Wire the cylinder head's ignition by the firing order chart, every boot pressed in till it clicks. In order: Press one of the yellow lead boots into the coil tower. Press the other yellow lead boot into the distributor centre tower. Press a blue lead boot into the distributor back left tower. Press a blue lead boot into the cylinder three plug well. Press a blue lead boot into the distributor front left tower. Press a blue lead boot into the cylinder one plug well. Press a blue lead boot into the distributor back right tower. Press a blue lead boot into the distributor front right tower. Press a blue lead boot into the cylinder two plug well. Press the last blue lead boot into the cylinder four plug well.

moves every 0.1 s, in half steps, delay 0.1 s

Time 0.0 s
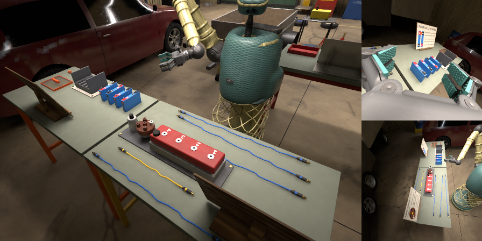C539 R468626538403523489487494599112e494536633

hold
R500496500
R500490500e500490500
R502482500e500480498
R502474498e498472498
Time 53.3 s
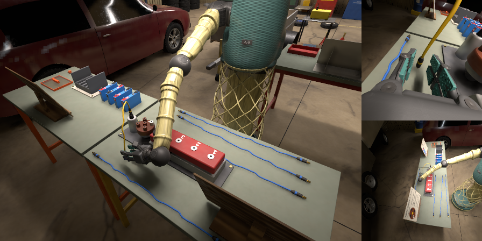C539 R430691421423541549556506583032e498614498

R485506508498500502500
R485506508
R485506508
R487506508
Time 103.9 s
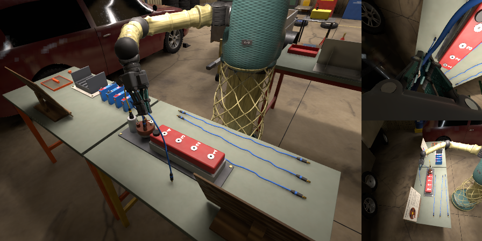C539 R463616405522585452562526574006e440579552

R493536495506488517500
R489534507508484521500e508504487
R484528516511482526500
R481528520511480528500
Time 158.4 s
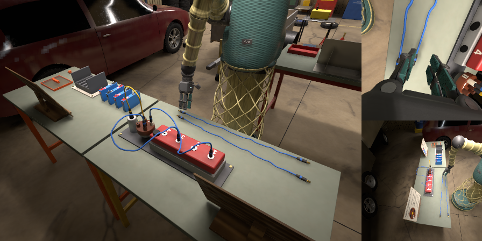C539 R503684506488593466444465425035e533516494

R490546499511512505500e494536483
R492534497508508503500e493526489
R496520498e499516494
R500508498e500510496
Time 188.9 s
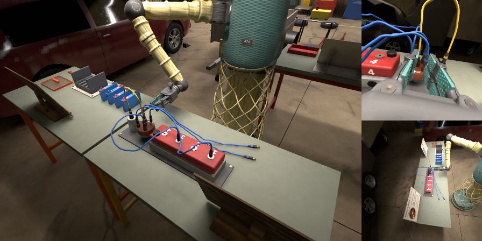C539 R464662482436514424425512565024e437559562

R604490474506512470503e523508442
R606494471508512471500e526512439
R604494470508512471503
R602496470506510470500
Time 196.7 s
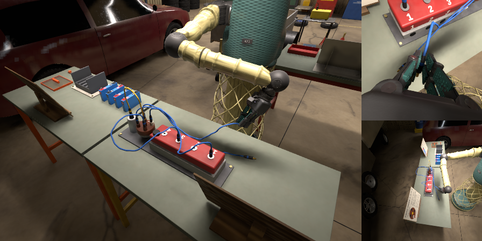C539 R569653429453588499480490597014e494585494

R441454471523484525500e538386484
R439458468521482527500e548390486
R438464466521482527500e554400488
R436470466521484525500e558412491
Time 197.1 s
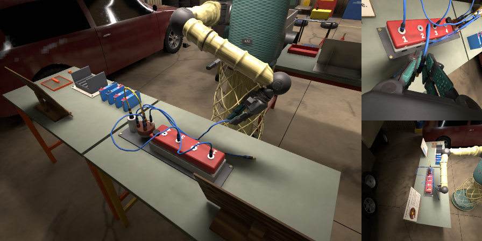C539 R555644423436577507472469591014e503559490

R434476466521484525500e553432492
R432480465521482525500e539464493
R431488467521482525500
R431496471519482524500
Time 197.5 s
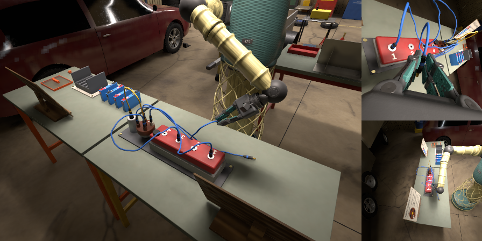C539 R540639415423562510469448580014e513545488

R436502476511482524500
R446506481504480521500
R457510489492478513500
R466514494481478508500
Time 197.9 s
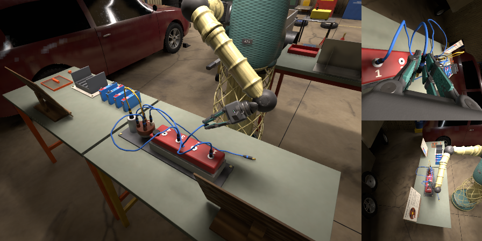C539 R526640410413549502467438571014e516544488

R474518499475478505500
R478520501471478503500
R481520504470476500500
R483522506469476502500
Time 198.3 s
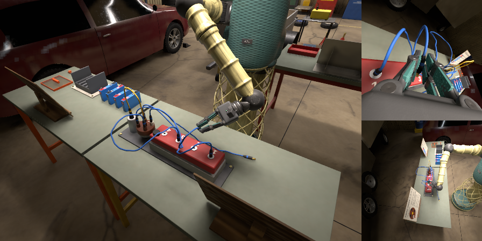C539 R521644410413544479457451576014e510541491

R487524508469478502500
R489526509469478502500
R491524509469476502500
R491524511471476503500
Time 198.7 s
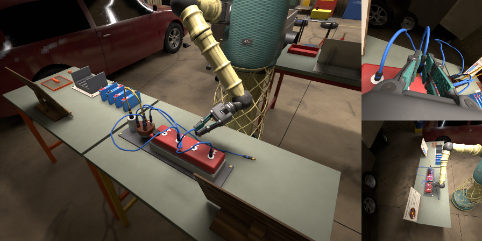C539 R517649411418534454444469577014e505541493

R491526511471478503500
R493526509469478502500
R493526507469476502500
R493526507469478502500
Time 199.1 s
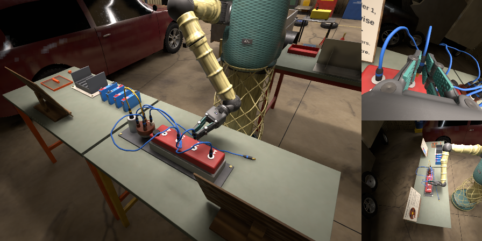C539 R516654414427520435432485571014e501545494

R495526505471480503500
R496526503473480503500
R498524504479484504500
R498520504486490502500
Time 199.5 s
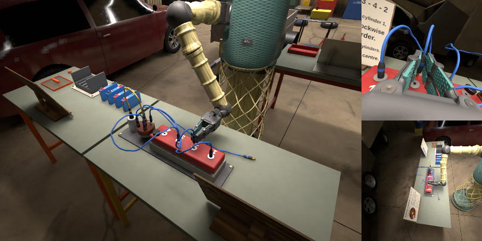C539 R514660415438504422422497562014e499553493

R500514502492494501500
R500510502
hold
R500504500
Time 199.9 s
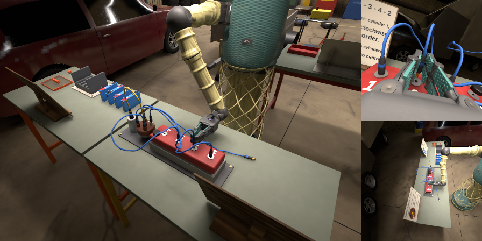C539 R514663415441500419419500559014e499558492

R500502500
hold
hold
R502502502
R502506502
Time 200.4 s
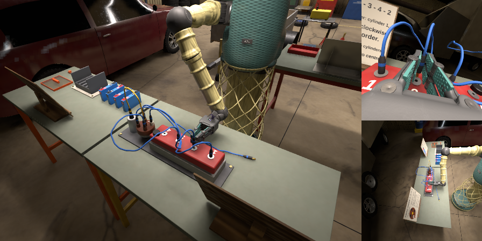C539 R514664415441500419419500559014e499558492

R502508504
R500508504
R500510504
R500510502
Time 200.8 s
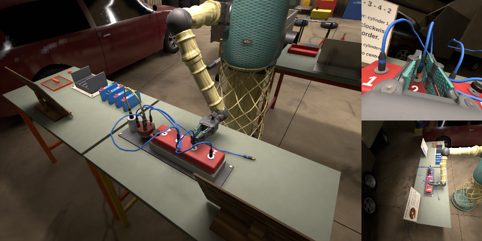C539 R514666416441500419419500559014e499560492

R502510500
R502510498e509506495
R500510500
R500510500
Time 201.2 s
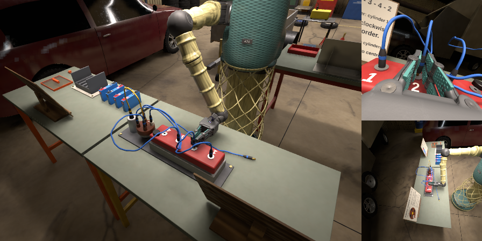C539 R515668416441499419419500559014e500562491

R500514500
R500516500
R500514500
R500518500
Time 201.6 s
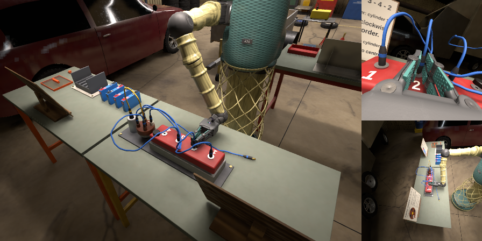C539 R515669416441499419419500559014e500563491

R500520500
R500522498
R500520500
R500526498
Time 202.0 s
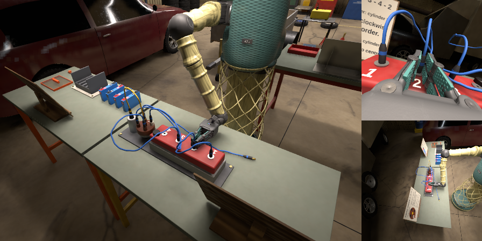C539 R515670416441498419419500559014e500565491

R498504496500500500500
R498504498502500498500
hold
hold
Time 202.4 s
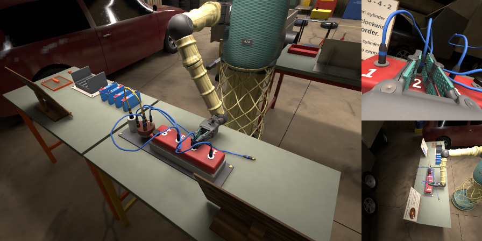C539 R515670416441498419419500559014e500565491

hold
hold
R500504498502500498500
R500500498
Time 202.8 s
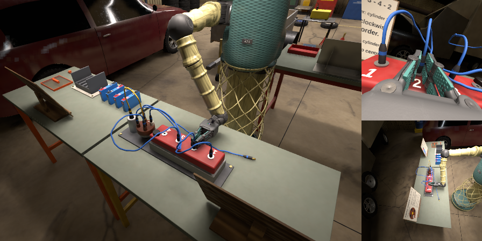C539 R515670416441498419419500559014e500565491

R500496498
hold
hold
R500496500500498500500
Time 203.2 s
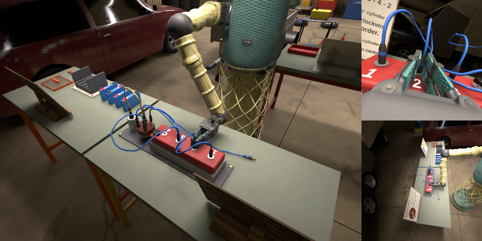C539 R515670416441500419419500559014e500564491

hold
hold
R500494500
R500490500
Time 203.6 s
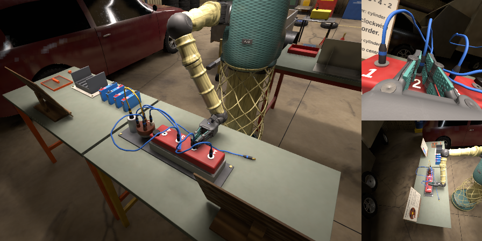C539 R514670416441500419419500559014e499564491

R502484500
R502478500
R502474500
R502474500
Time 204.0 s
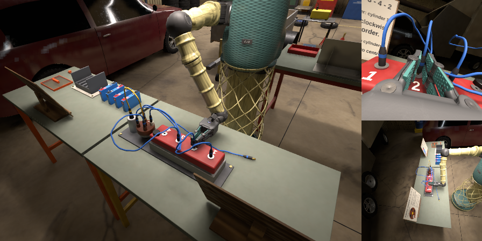C539 R514668416441501419419500559014e499562492

R500486500
R498494500500502502500
R500496502
R502496502500500500500
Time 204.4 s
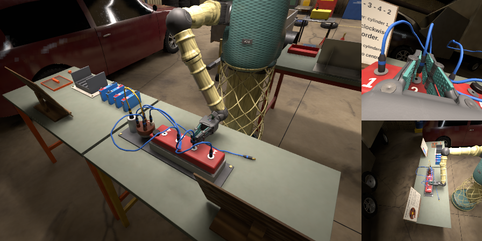C539 R514664416441499419419500559014e498559492

hold
hold
hold
hold
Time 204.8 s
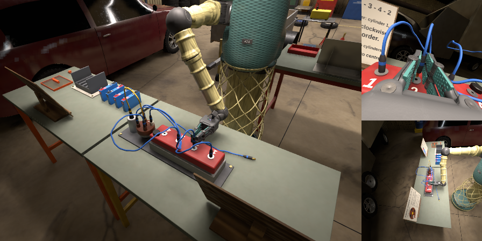C539 R515664416441499419419500559014e498559492

hold
hold
R500504500
R500510500
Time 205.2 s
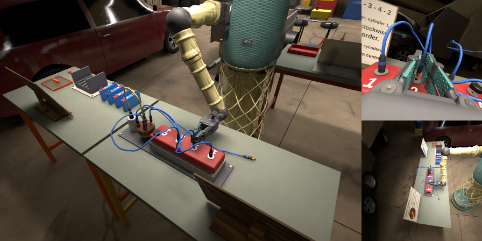C539 R515664416441499419419500559014e498559492

R500512500
R500510500e509504495
R500508500e509504495
R500508500
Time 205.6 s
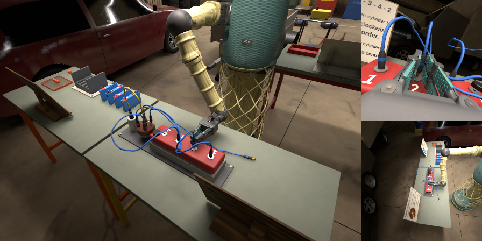C539 R514667416441499419419500559014e499561492

R500510500
R498512500
R500514500
R500516500
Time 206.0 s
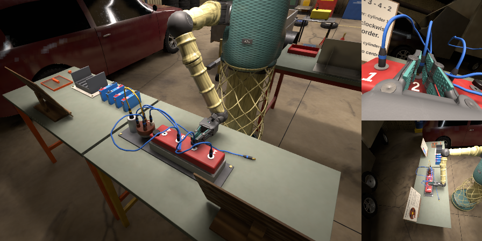C539 R515668416441499419419500559014e500562491

R500516500
R498518498
R498520498
R498522498
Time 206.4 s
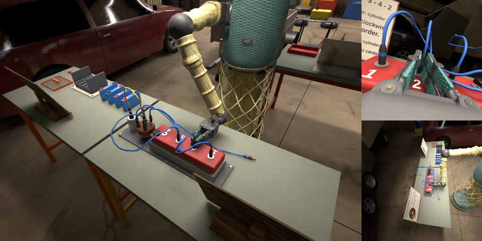C539 R515670416441498419419500559014e500565491

R498522498
R498526498
R498502498502500498500
hold
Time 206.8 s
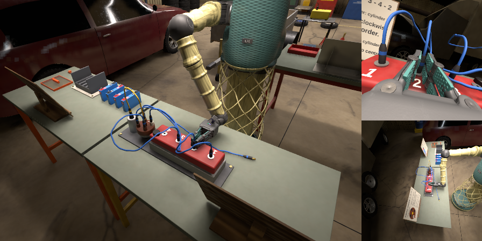C539 R515670416441497419419500559014e500566491

hold
hold
hold
hold
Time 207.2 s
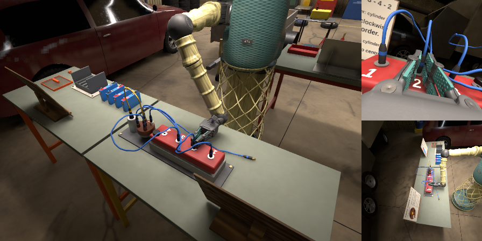C539 R515670416441499419419500559014e499565491

R498500498502500500500
R498496498
hold
hold
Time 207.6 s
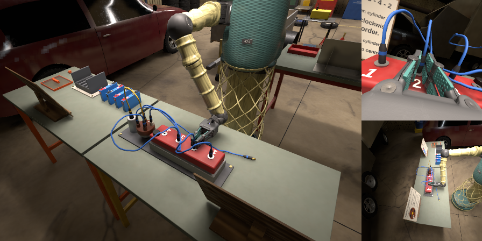C539 R515670416441500419419500559014e499565491

hold
R500496500500500500510
hold
hold
R500500500
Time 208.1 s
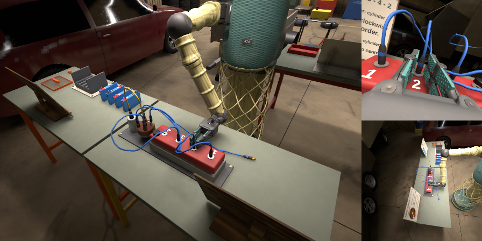C539 R514670416441500419419500559024e499564491

R502500502
R505500507
R512496516500500498500
R519492526501502494500
R526490533501506488500
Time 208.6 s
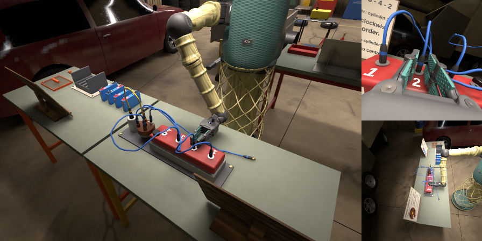C539 R516670418441500419419500559024e499564492

R532490538502512480500e489492507
R538488535501514474500
R543490529502514470500
R546494522504516468500
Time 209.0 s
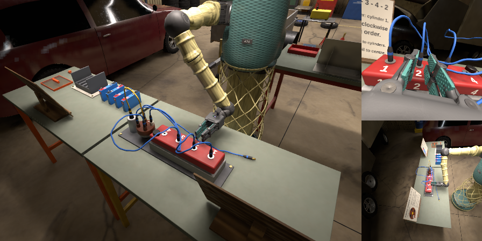C539 R522667425436510424425511565024e496562493

R551496514504516468500
R556498507504516468503
R556500503502516468500
R556502501502516468504e500520498
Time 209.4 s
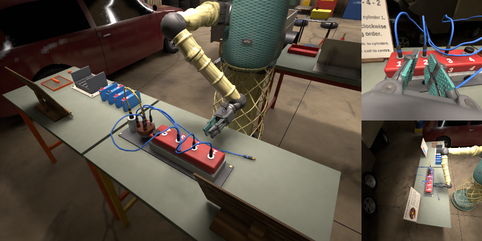C539 R534666429432529432438526574026e492565495

R557502499504516466500
R559502497504516466500
R557506497504514468500
R555504495502514468503
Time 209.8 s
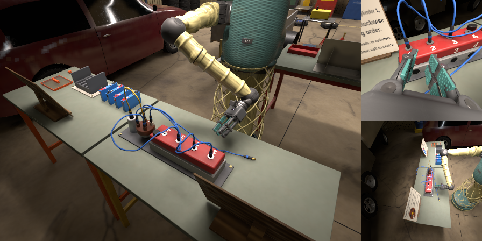C539 R546667429434547442456538582030e492570495

R557506497502516468500
R557506497504516468500
R557510497504514466500
R557512497502514466503
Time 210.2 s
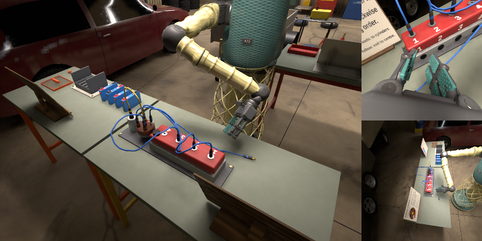C539 R559668428441564451476544587033e492578495

R555516497502516468500
R551522496502516468500
R551528496504514466500e494580513
R545536495504514466500e489610525
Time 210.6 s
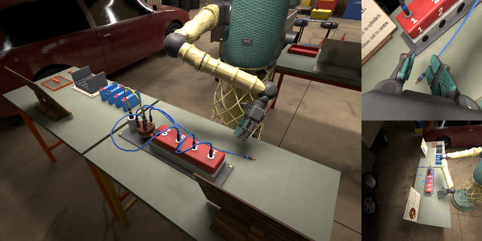C539 R571671427453578459499545589036e493587495

R535542496502516468500e490620533
R527546493502516468500e493620539
R523552493502514468500e495614544
R515554490502512470500e495596544
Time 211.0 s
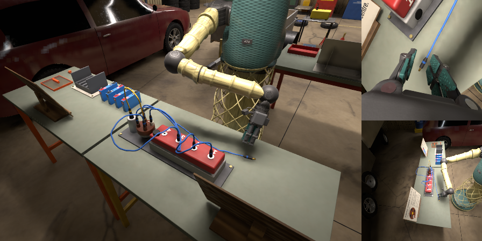C539 R579680426470590467521540589036e492612501

R505554489501512476500e497576538
R501546488500510482500e502564532
R501536492499504488500e506562531
R499524494e509554527
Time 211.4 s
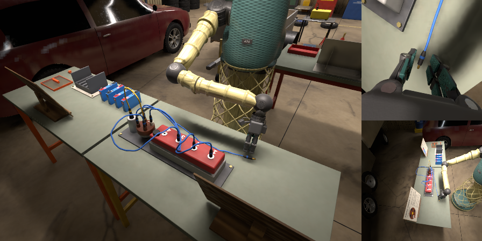C539 R581691423485594471536533587036e492630509

R500514498498500498500e510538517
R500506498e509526511
Re509524511
hold
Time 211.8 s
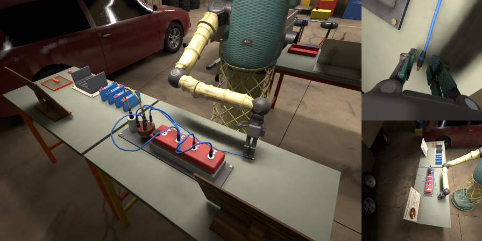C539 R581694422487595471538532587036e494639514

hold
R502500500
hold
hold
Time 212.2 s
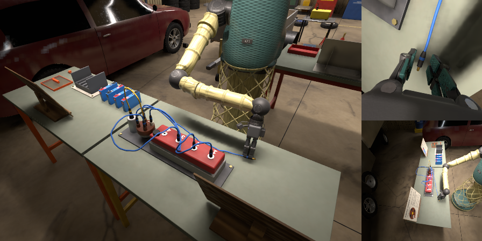C539 R581695422487595470537532587036e494641515

R498502500500502500492
R496506500
R496508500500502502494e503512506
R496508500e507522511
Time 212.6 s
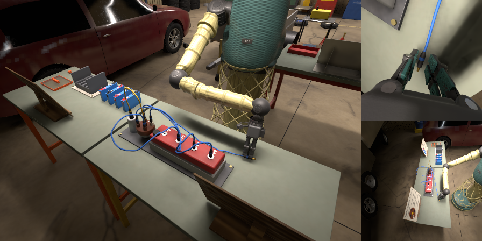C539 R581695422487595470538532587028e494641515

R498510500500502500500e508526513
R498510498e509524511
R498510496e509520509
R498512498
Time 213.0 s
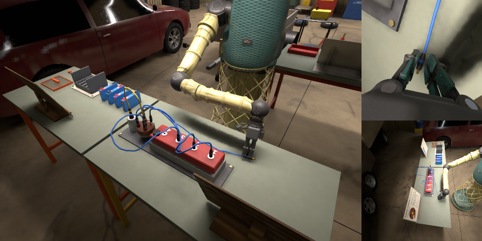C539 R580697422487595471539532586024e496646517

R498508498
R498508498
R498510498
R498510496
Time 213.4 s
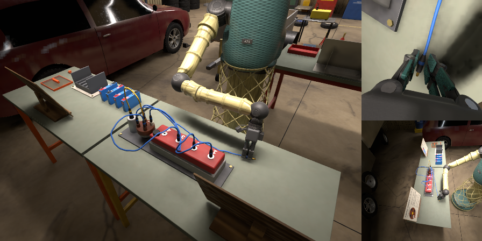C539 R580700421486595471539532586024e497648518

R500500498
hold
hold
hold
